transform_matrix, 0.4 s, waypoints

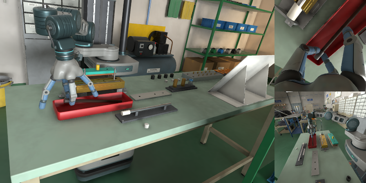R 546 -340 57, -1 11 -99, 100 5 0, 10, tips 0 -14 156, 97 0 156, 0 15 157, -98 0 155. Base. Camera 1212 -486 404, -77 50 -40, 49 86 14
matrix: -0.046 0.999 -0.009 0.546 0.993 0.047 0.110 -0.340 0.110 -0.004 -0.994 0.057; gripper: 0.010; thumb: 0.000 -0.014 0.156; index: 0.097 0.000 0.156; middle: 0.000 0.015 0.157; ring: -0.098 0.000 0.155
base: 0.000 0.000 0.000

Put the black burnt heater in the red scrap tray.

matrix: -0.047 0.999 -0.002 0.546 0.993 0.047 0.106 -0.340 0.106 0.003 -0.994 0.033; gripper: 0.000; thumb: 0.000 0.015 0.136; middle: 0.000 -0.032 0.110; ring: -0.097 0.000 0.156
